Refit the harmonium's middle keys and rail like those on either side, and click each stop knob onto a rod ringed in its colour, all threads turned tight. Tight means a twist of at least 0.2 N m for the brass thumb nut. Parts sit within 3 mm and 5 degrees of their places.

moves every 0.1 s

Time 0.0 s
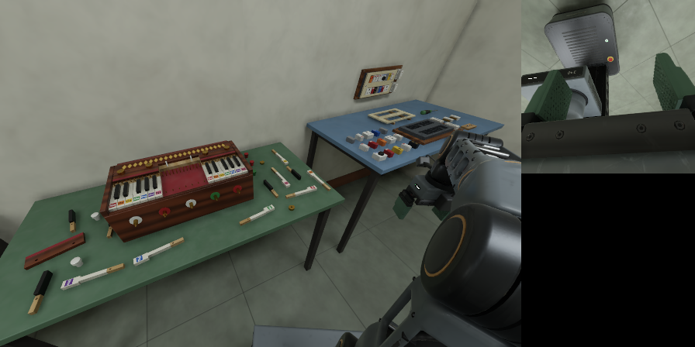C538 R605602336499600500600501495094e553541269

hold
R500498500
R500493500e500493500
R500486500e500486500
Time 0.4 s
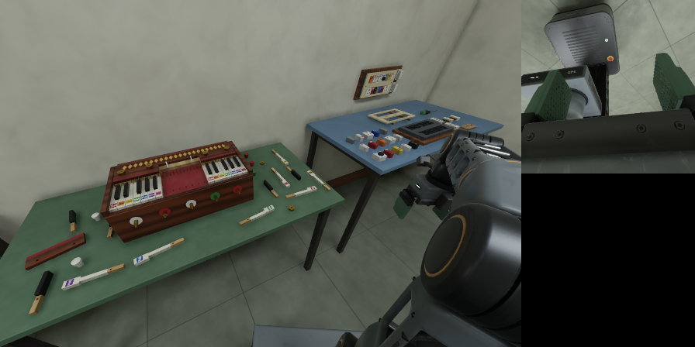C538 R605601336499600500600501495094e553542269

R500480500e500480500
R500476500e500479500
R500474500e500478500
R500476500e500478500
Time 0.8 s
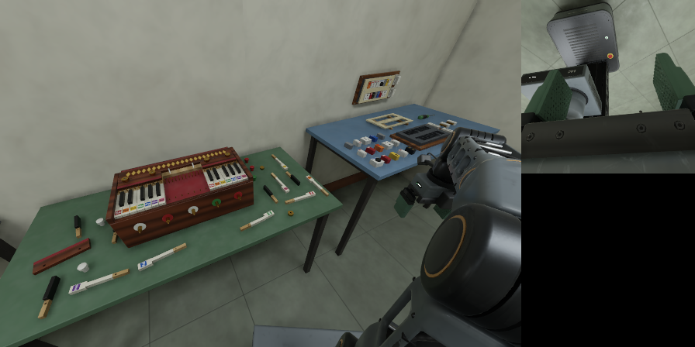C538 R605600336499600500600501495094e553542269

R500479500e500478500
R500478500e500479500
R500479500e500479500
R500480500e500479500
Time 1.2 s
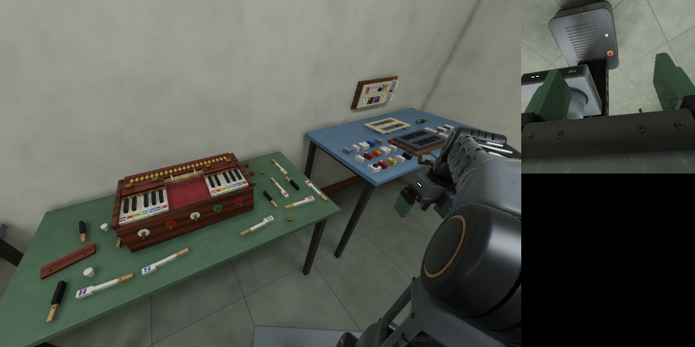C538 R605600336499600500600501495094e553543269

R500479500e500479500
R500480500e500480500
R500479500e500479500
R500480500e500479500
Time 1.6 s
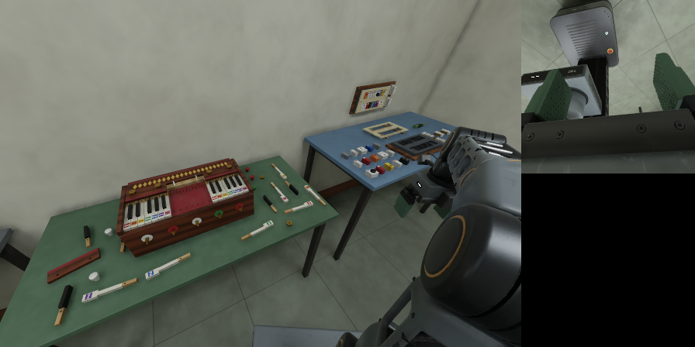C538 R605600336499600500600501495094e553542269

R500480500e500479500
R500482500e500479500
R500486500e501480501
Re501489501
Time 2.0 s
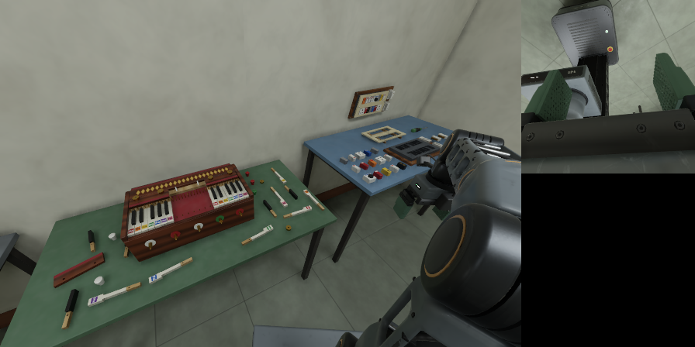C538 R605602336499600500600501495094e553542269

hold
hold
hold
hold
R489508507500493500460
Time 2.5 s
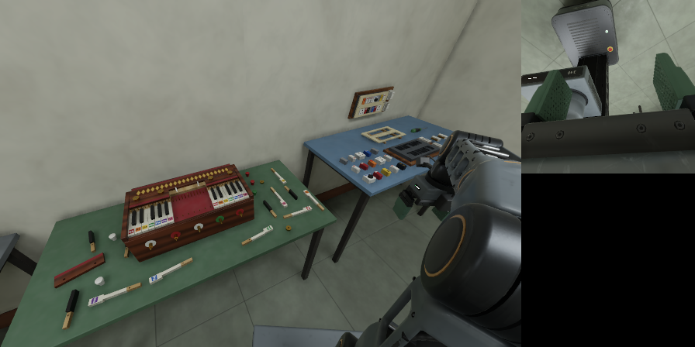C538 R605602336499600500600501495094e553541269

R477519514500485500460
R466529520500478500460
R460534523500474500460
R456537525500471500460
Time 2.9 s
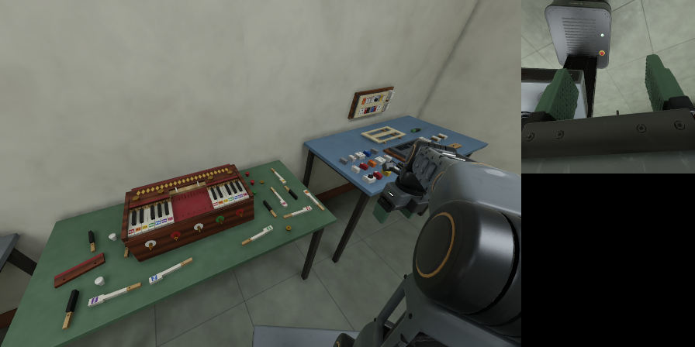C538 R595611342499600500598501519077e552542272

R456538526501471500468
R456537526501471500500
R455538526500471500500
R455538526500471500500
